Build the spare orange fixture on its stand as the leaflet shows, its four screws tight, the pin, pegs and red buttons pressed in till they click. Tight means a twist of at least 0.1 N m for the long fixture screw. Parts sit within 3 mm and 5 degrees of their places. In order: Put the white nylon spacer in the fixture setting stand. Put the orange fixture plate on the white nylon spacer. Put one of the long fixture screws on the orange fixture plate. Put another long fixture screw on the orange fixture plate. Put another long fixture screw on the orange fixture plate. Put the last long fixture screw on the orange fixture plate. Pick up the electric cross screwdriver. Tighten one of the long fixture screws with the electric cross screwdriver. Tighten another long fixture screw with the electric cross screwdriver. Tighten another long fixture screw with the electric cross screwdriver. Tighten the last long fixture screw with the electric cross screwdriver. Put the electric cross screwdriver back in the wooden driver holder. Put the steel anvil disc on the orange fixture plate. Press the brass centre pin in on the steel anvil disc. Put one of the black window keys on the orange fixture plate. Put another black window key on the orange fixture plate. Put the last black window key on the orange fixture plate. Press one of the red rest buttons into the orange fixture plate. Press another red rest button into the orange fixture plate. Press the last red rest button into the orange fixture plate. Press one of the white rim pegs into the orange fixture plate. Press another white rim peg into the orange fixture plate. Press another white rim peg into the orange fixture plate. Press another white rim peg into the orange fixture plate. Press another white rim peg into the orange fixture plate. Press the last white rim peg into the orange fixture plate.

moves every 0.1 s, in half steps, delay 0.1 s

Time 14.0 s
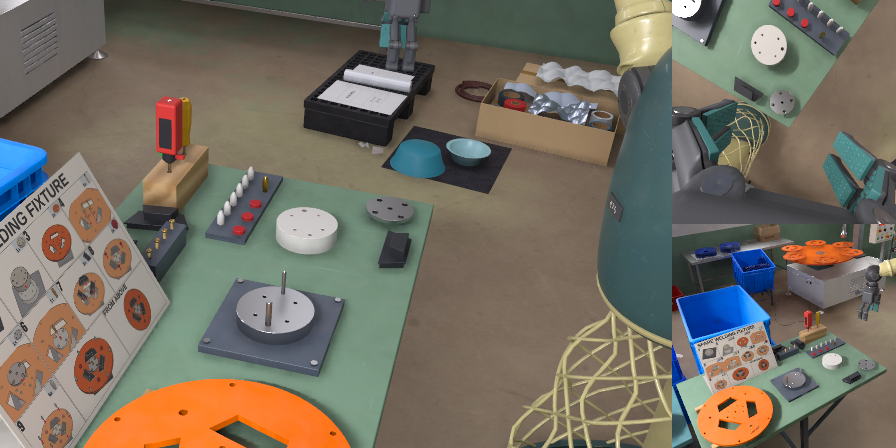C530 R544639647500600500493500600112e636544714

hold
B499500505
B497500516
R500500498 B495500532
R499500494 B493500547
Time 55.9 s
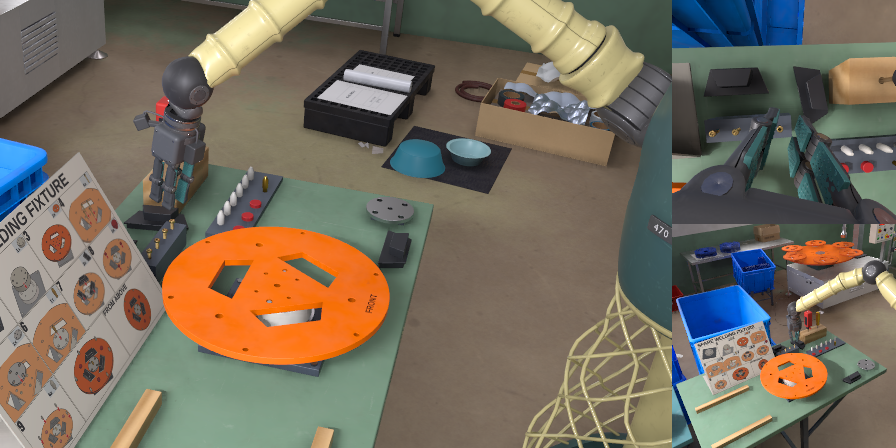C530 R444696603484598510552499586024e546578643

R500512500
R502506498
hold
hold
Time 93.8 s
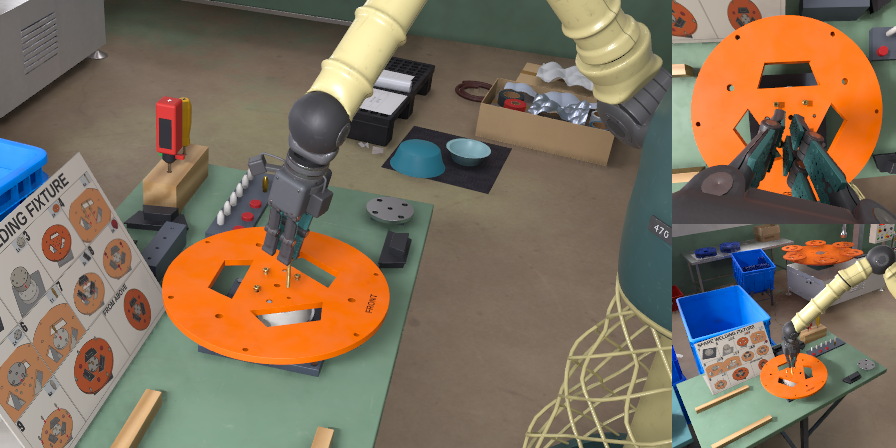C530 R499682541482598511553500585010e571549605

R502506498e493506504
R502508498e497504497
R503510495
R503510495
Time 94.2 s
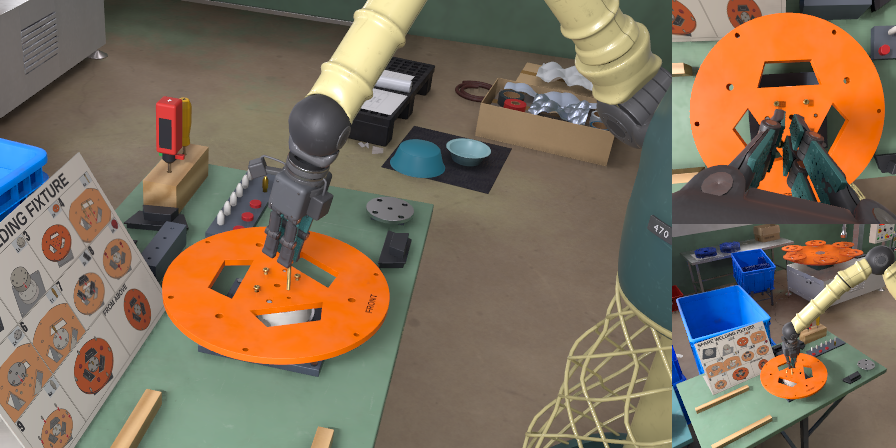C530 R499683541482598511553500585010e570550605

R502510498
R502510500
R502512500
R502512500
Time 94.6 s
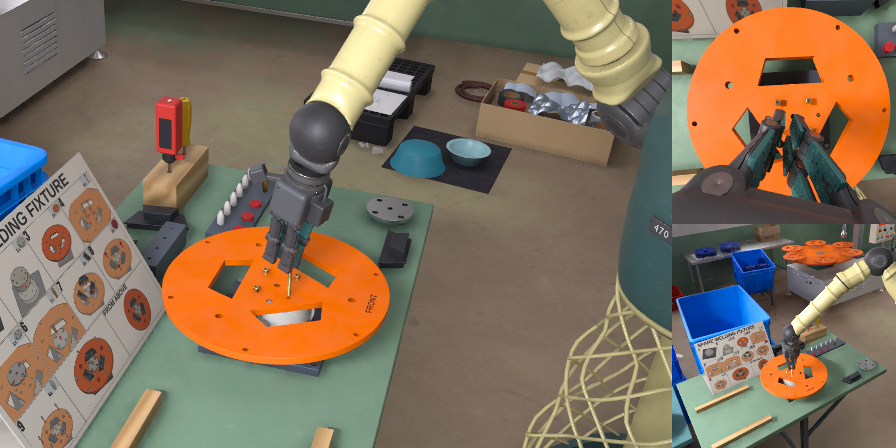C530 R500685540482598511553500585010e570550604

R500510498
R500510500
R500510500
R502510500
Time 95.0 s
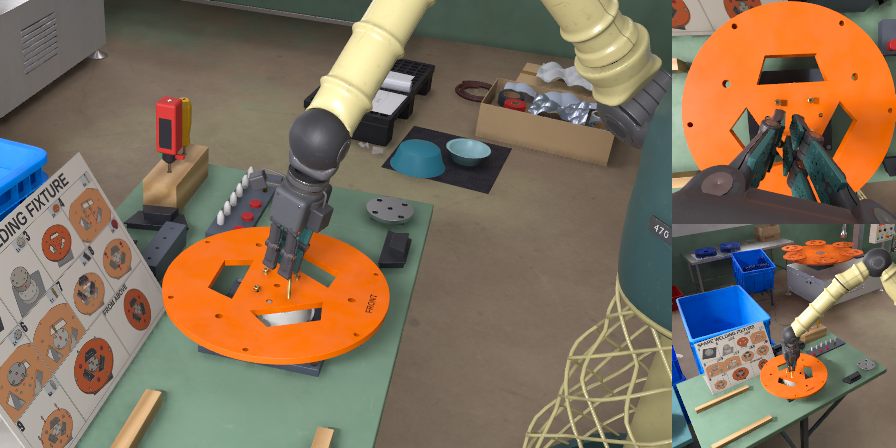C530 R500688540482598511553500585010e569551603

R502510500
R500512500
R500510500
R500510500
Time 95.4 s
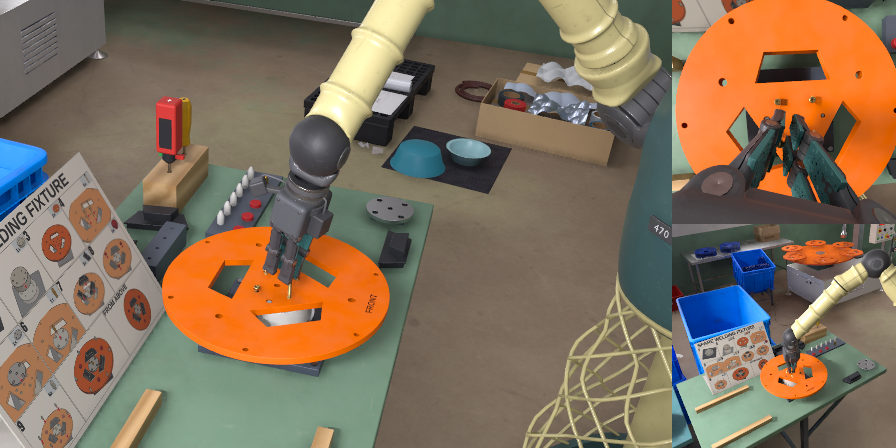C530 R500690540482598511553500585010e568552601

R500510500
R500512500
R500512500
R502512500
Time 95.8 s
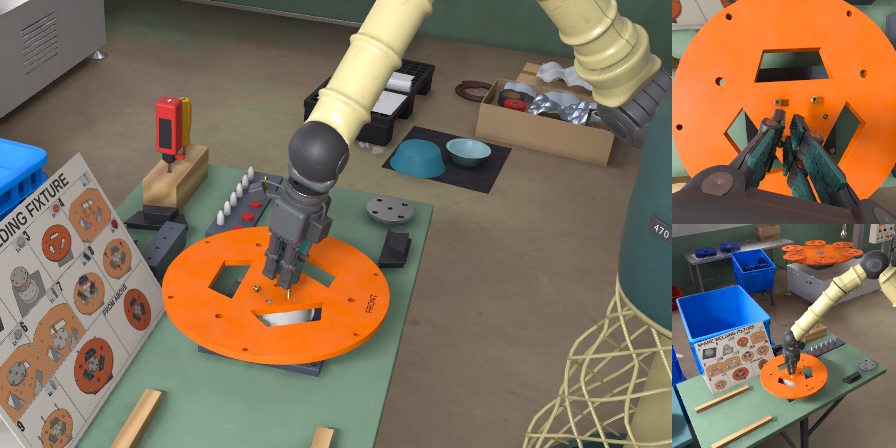C530 R500693540482598511553500585010e567553600

R502510500
R500510500e492508502
R500510498
R500510500
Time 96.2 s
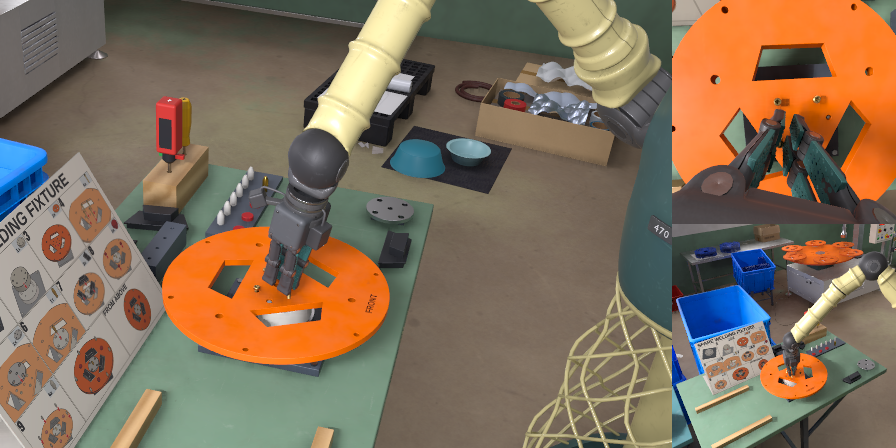C530 R500695540482598511553500585010e566555600

R502510500
R502508500
hold
hold
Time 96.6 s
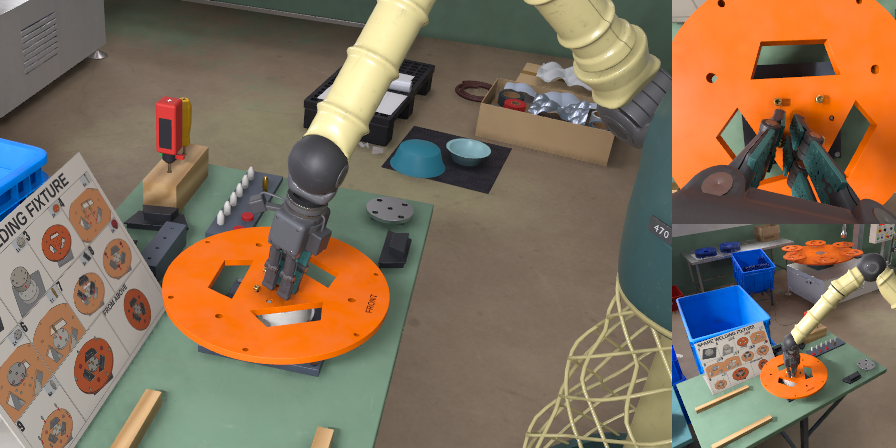C530 R500698540482598511553500585010e566556599

R500500498500500500514
hold
hold
hold
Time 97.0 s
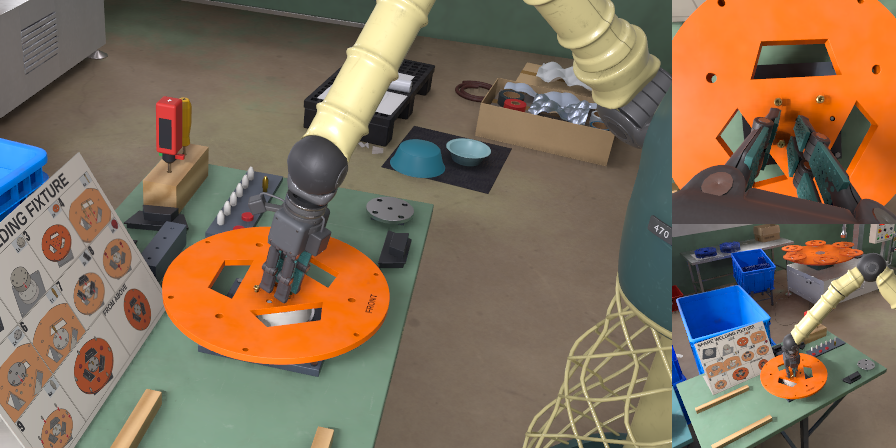C530 R500698540482598511553500585024e566556599

hold
hold
R502484500500500500540
R499466504500500500540
R484448528500498498540
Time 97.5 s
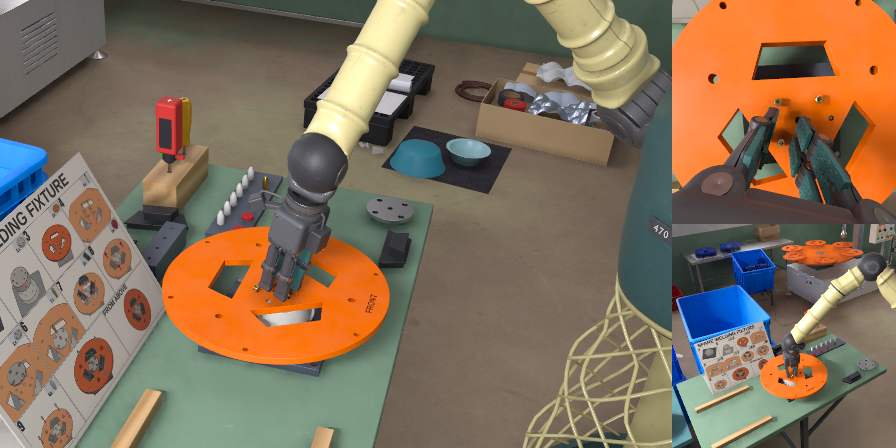C530 R500697540482598511553500585026e566555599

R465440557500496498500e495484581
R449444585497494497500
R439452602497492495500
R436460606497490495500e482512615
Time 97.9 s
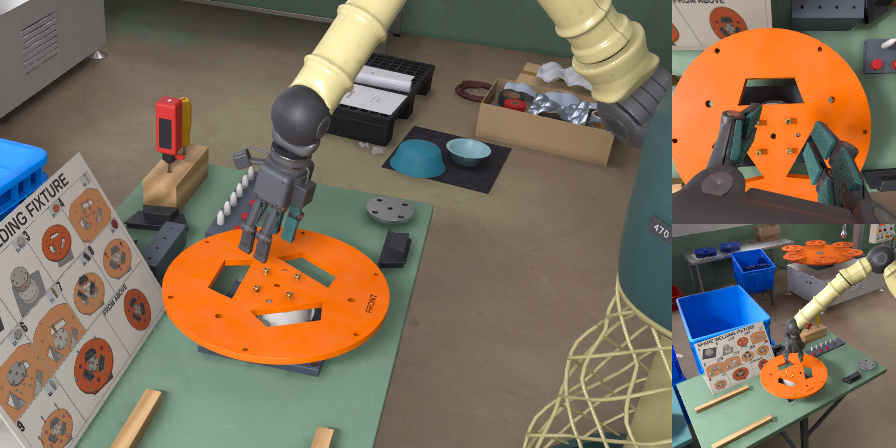C530 R491683555484598509550500587066e566552615

R436464606497490495500e484520612
R432464611499490494500e485524608
R432464611499490494500e488528601
R434464607499488494500e490532592
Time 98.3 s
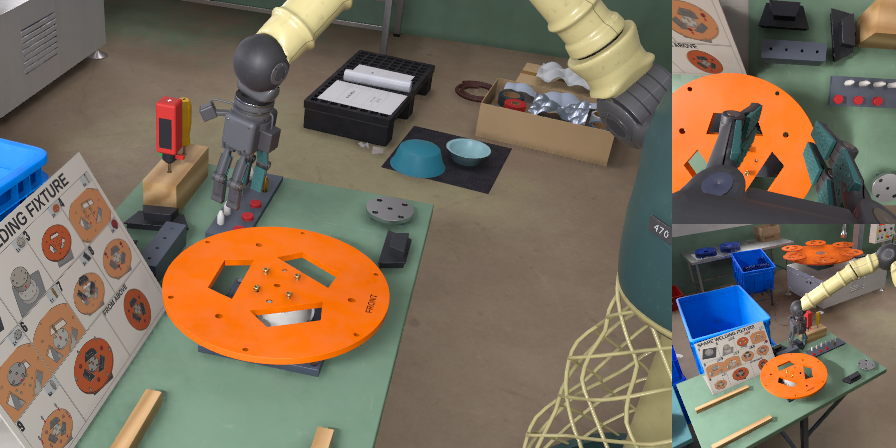C530 R476675579488599505542500591066e562555640

R436466606499488494500e491534582
R436464606499488494500e492536574
R434464609499490494500e490538566
R434466609499490494500e490538556
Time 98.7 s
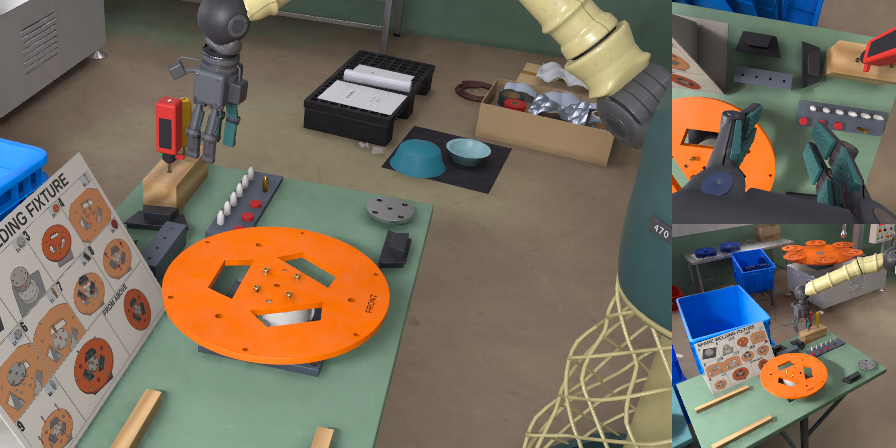C530 R462667603493600502534500594066e560563660

R436466606499490494500e487538542
R435466605499490496500e485540532
R437468604501490496500e482540522
R443476595501492496500e478538513
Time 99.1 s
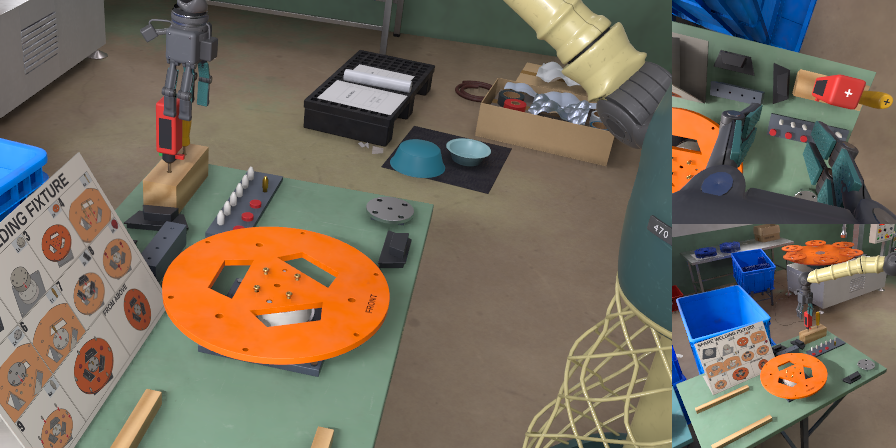C530 R449661624497600500527501596066e558572671

R451486576e479534505
R464498559502498500500
R474508541502498500500
R484514522
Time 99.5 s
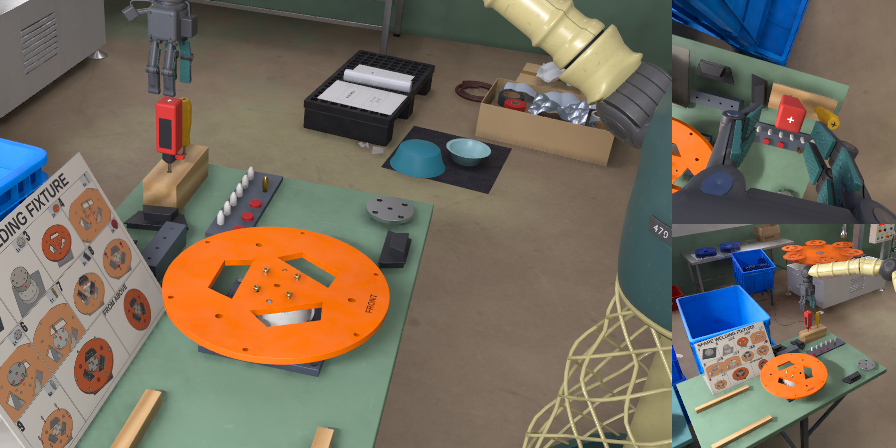C530 R437658644500600499523501597066e553580673

R493516508
R500510500
R502504498500498500500
hold
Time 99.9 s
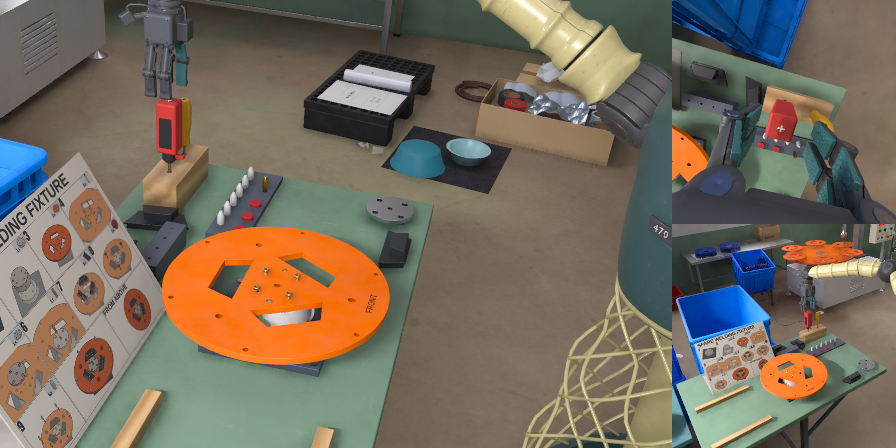C530 R436661646500600500522500597066e552583673

hold
hold
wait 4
R503498497
hold
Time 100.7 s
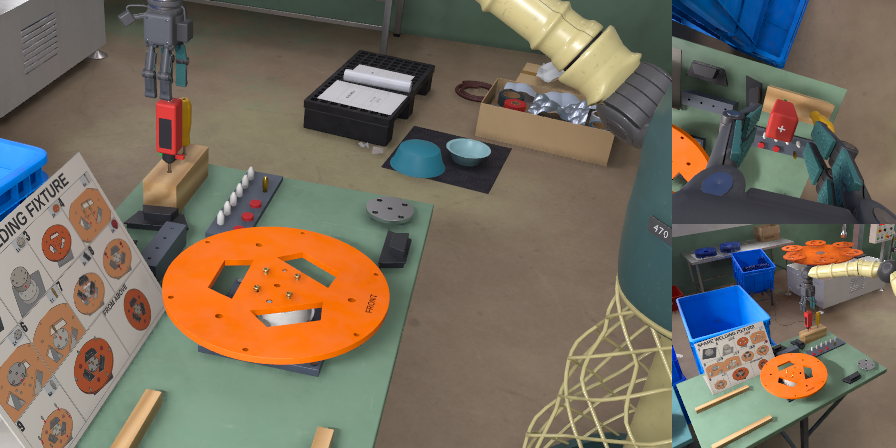C530 R436661646500600500522500598066e551583673

hold
hold
hold
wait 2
R503512497
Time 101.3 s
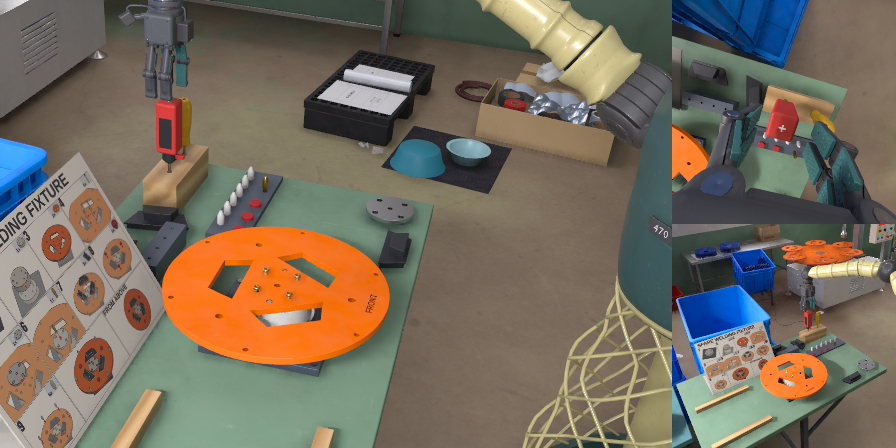C530 R436661645500600500522500598066e552583673

R505528497500498502500
R505552497
R503566497
R502560498e489524507
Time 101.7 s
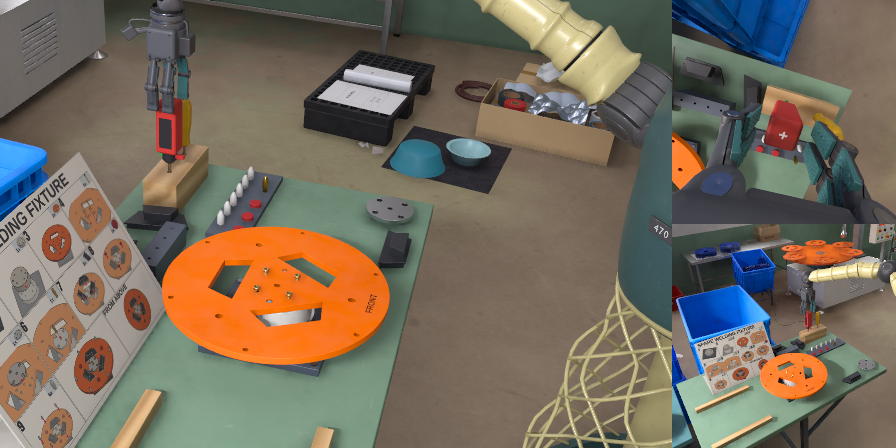C530 R437670645500600500521500598066e551584673

R502538498e491518506
R503516497
hold
R502498498
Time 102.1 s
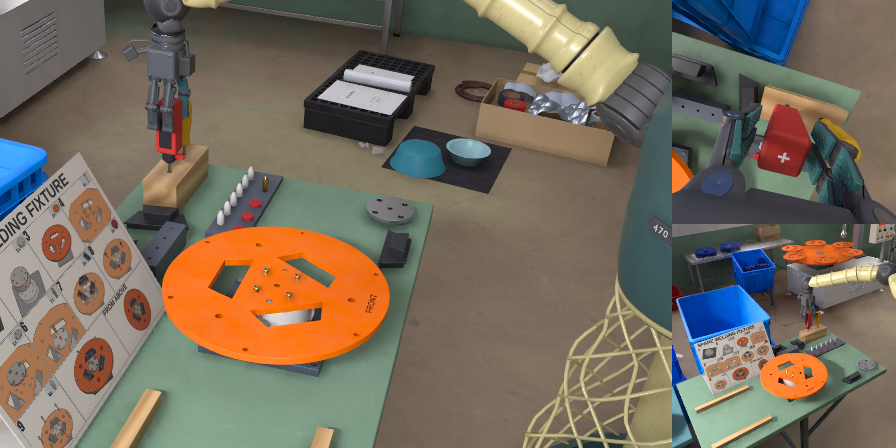C530 R437677645500600500521500598066e550588674

hold
hold
hold
R502498500500500500460
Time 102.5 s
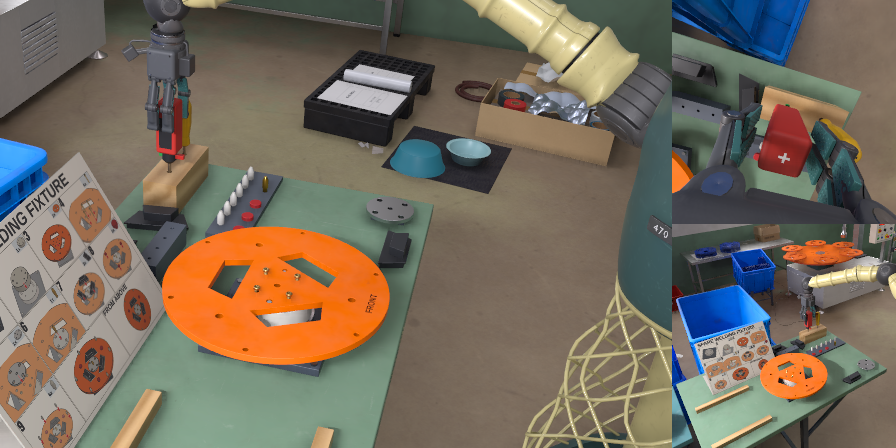C530 R437678645500600500521500598066e550588674

R502498500500500500460
R502498500500500500460
R502498500500500500460
R502498498500500500490
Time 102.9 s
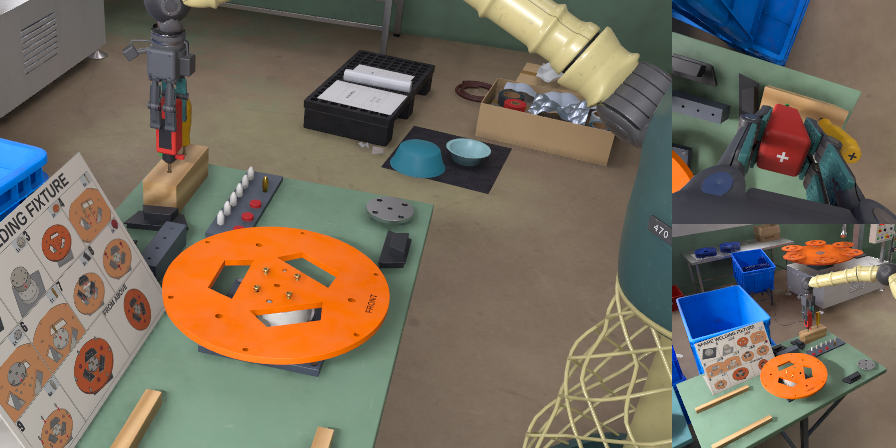C530 R437677645500600500521500598042e550588674

R502498498502500500490
R502492498502500500490
R502480500
R502456500
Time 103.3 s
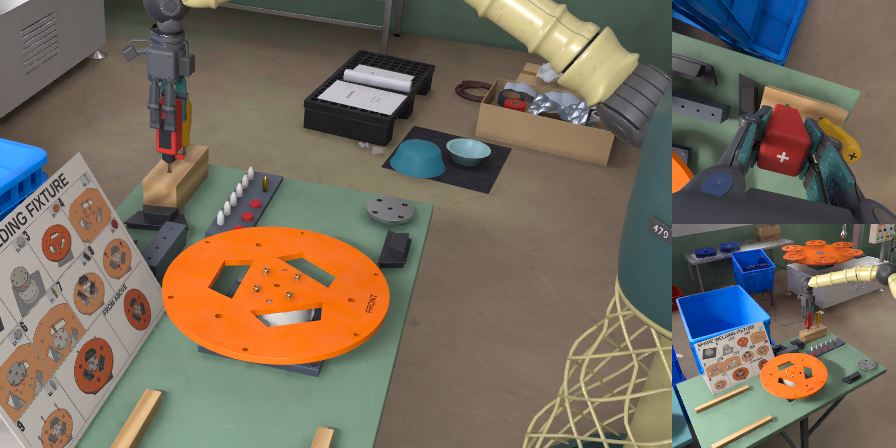C530 R437677645500600500521500598042e550588674

R504430499
R503414497
R503412497e511476495
R512422481
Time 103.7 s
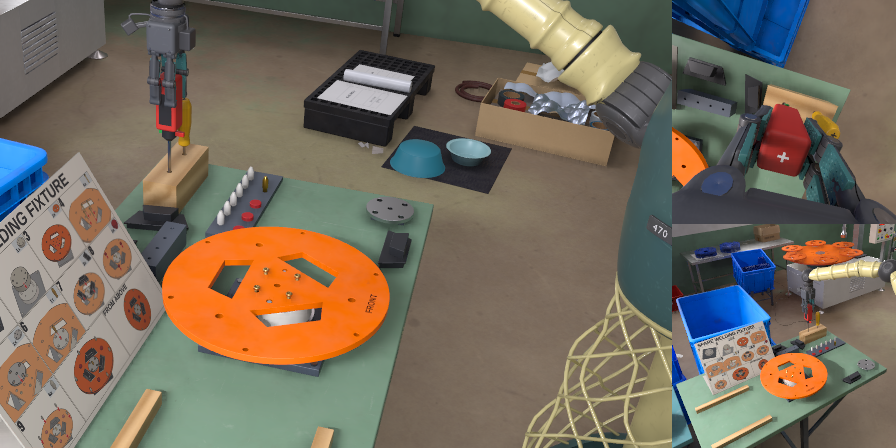C530 R437663645500600500521500598042e552583673

R530440452
R547458424
R560470403e526454490
R569476388e526456486
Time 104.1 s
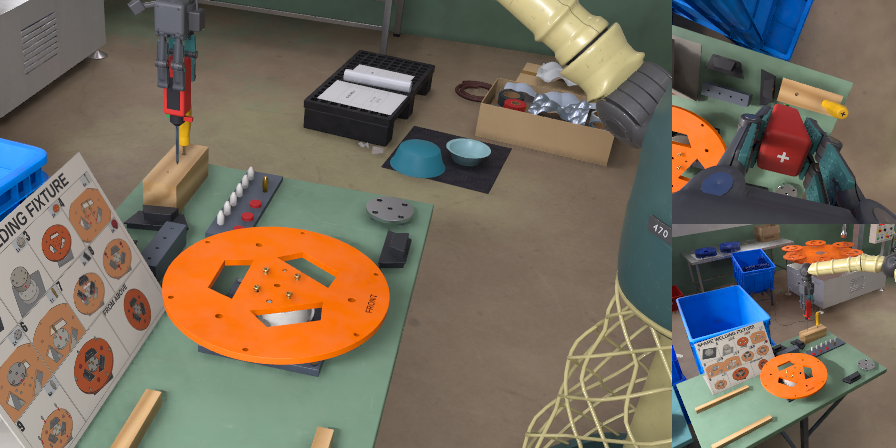C530 R444652633500600501521499598042e556575671

R571484388
R570490390498498498500
R569490388e518464469
R569488388e515466466
